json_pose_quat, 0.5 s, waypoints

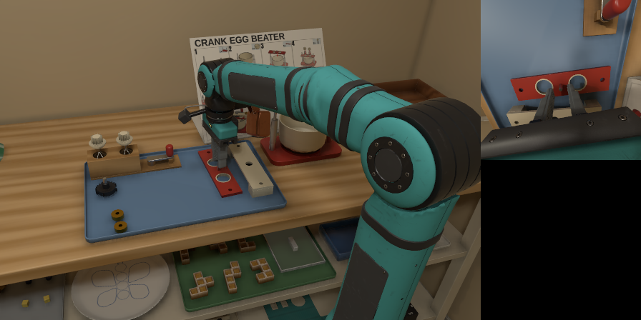R 552 150 46, 0 0 -100, 97 23 0, 26. Camera -332 316 662, 80 -20 -57, -22 -97 3
{"arm": {"position": [0.552, 0.150, 0.046], "rotation": [0.000, -0.620, -0.785, 0.000], "gripper": 0.026}}

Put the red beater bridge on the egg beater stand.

{"arm": {"position": [0.551, 0.152, 0.028], "rotation": [0.000, -0.620, -0.784, 0.000]}}
